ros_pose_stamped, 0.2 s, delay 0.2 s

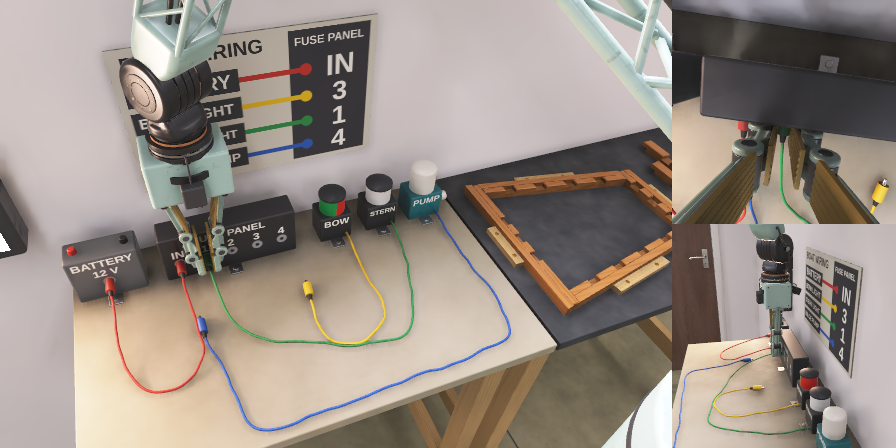R 483 -632 58, 0 0 -100, -100 1 0, 13. Camera 504 6 735, -27 -66 -70, -93 36 2
pose: {position: {x: 0.4831, y: -0.6325, z: 0.0582}, orientation: {x: -0.703, y: 0.711, z: 0.000, w: 0.002}}
gripper: {position: 0.0131}

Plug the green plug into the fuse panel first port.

pose: {position: {x: 0.4826, y: -0.6331, z: 0.0581}, orientation: {x: -0.703, y: 0.711, z: 0.000, w: 0.001}}
gripper: {position: 0.0314}
